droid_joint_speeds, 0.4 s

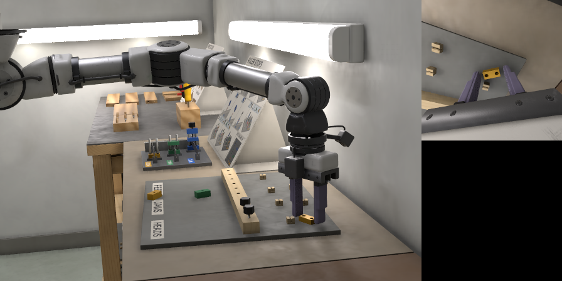R joints -8 94 101 66 82 81 -86, 824 -268 27, 0 0 -100, 49 -87 0, 46. Torso joints 621. Base. Camera 511 -1314 404, 12 97 -21, 99 -14 -5

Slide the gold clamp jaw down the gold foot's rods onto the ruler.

[-0.01, -0.01, 0.00, 0.02, 0.01, -0.03, -0.01, 0.95, 0.000, 0.000, 0.000, 0.000]
